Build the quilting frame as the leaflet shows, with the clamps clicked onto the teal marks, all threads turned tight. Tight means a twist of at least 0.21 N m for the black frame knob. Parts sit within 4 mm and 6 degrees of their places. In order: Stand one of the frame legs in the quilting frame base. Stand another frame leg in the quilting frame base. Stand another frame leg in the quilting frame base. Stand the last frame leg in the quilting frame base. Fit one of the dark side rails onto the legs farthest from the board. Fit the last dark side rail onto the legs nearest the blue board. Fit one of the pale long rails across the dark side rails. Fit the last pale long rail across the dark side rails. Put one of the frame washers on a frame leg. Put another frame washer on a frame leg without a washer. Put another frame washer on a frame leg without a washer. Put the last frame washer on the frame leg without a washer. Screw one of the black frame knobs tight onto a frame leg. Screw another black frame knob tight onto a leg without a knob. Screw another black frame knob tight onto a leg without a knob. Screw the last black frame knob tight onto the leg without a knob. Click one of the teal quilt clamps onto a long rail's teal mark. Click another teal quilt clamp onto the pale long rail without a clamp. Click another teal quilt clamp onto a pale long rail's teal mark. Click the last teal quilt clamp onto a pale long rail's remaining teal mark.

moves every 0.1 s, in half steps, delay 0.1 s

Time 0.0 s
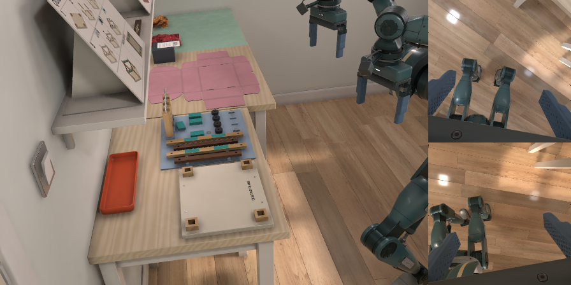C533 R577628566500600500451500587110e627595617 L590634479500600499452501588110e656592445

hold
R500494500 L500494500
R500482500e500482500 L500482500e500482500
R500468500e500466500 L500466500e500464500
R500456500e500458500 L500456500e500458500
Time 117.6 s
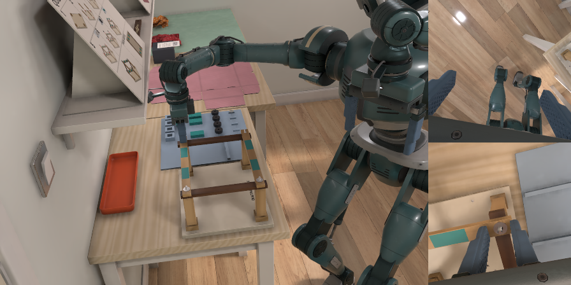C533 R464669523500600499488501599028e497630590 L568613417501600500435501576110e640576424

R525494561
R533520586
R535528592
R537528591
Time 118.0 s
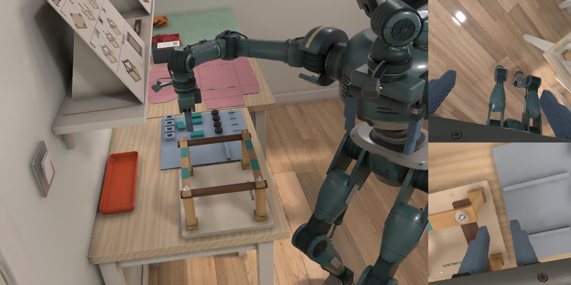C533 R471671540499600499488501599028e504630606 L568613417501600500435501576110e640576424

R537528591
R536528594
R536528594
R537528591
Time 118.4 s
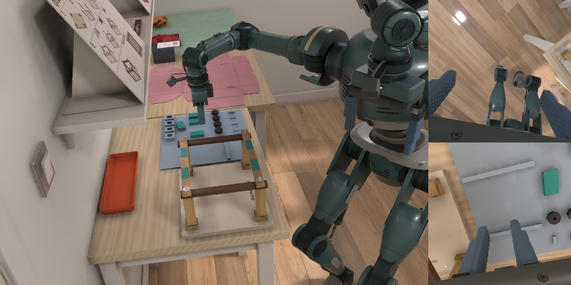C533 R479677560499600499488501599028e519628624 L568613417501600500435501576110e641576424

R537528591e578488560
R536528594e584490555
R536528594
R538528593
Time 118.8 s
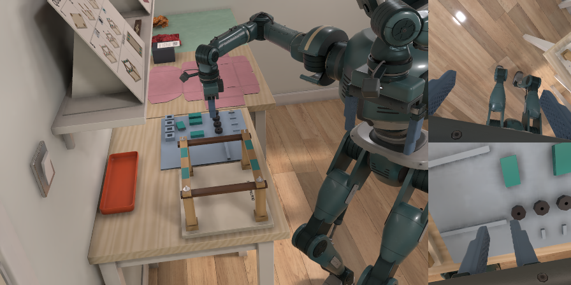C533 R486683578500600499488501599028e533626634 L568613417501600500435501576110e641576424

R537528591
R537528591e583490525
R538528593e586492521
R538528593e579490513
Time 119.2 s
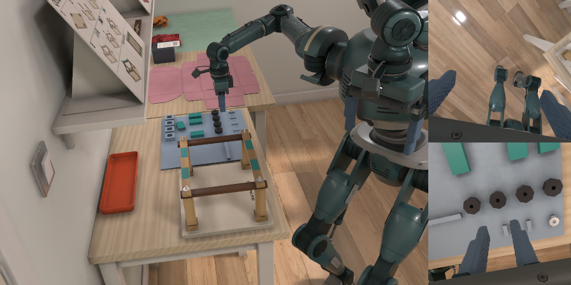C533 R495690601500600499488501599028e557623643 L568613417501600500435501576110e641576424

R535528592e571490508
R532524580e560498505
R525518561
R516512539
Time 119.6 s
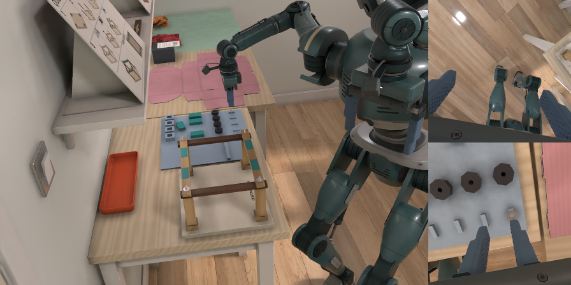C533 R502695618499600499488501599028e571621644 L568613417501600500435501576110e641576424

R508504516
hold
hold
hold
R493516499
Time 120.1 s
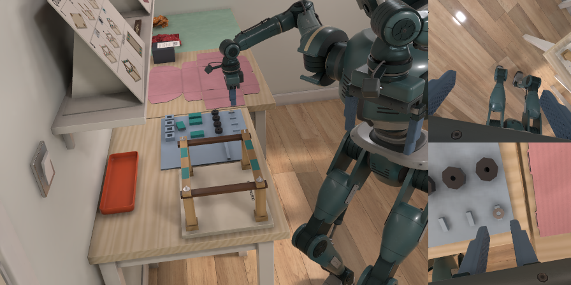C533 R502696621499600499488501599028e572621644 L568613417501600500435501576110e640576424

R487532500
R488534499
R495528498
R499524498
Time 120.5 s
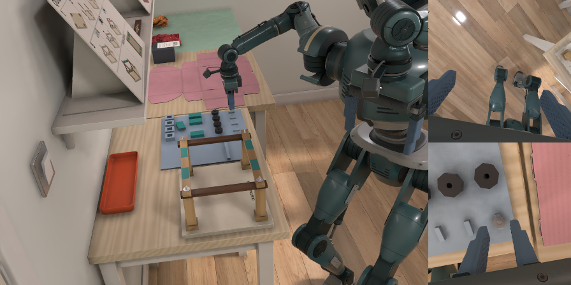C533 R501701620500600499488501599028e569622644 L568613417501600500435501576110e640576424

R500522500
R500514500
hold
R500500500
